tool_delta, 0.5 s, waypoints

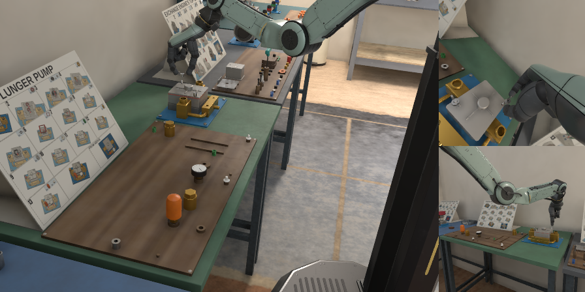R -99 539 1515, 2 100 -1, -100 2 2, 14, tips 20 33 148, 21 77 150, 8 54 76, -13 51 67. Base. Camera 1458, 3 48 88, 100 -6 0

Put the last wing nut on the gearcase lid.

R502500504500498500486t501512497i501490497m500500500r500500500 B500500500
